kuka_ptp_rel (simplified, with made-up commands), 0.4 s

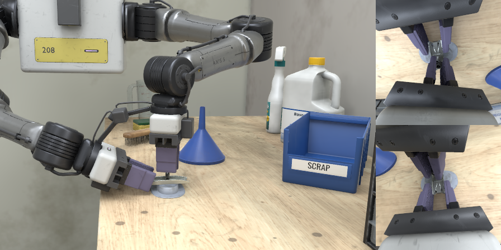R joints 55 -6 -66 48 111 -49 103, 565 219 27, -9 91 -39, 99 10 0, 27. L joints 81 45 -97 92 83 -77 -56, 559 262 52, 0 -1 -100, -97 24 0, 13. Torso joints 362. Camera 1316 222 277, -98 10 -19, 10 99 2

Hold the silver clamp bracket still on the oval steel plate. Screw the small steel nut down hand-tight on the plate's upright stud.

R: PTP_REL {A1 0.07, A2 0.07, A3 -0.03, A4 0.14, A5 -0.02, A6 0.00, A7 0.15}
R: GRIP(21.6)
L: PTP_REL {A1 1.03, A2 -0.08, A3 -1.45, A4 0.22, A5 0.33, A6 0.71, A7 -50.75}
L: GRIP(9.3)
SET_torso({t1 -0.8})
